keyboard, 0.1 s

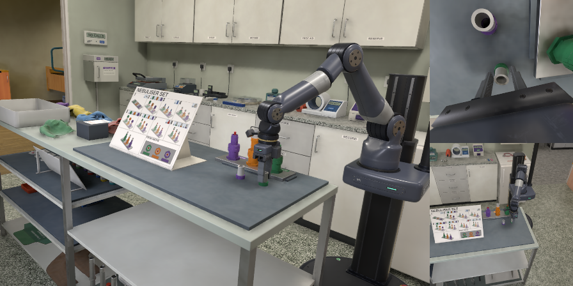R 191 380 1062, 0 100 0, 56 0 83, 39. Base. Camera 421, 1 25 97, 100 -6 0

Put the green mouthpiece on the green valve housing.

-
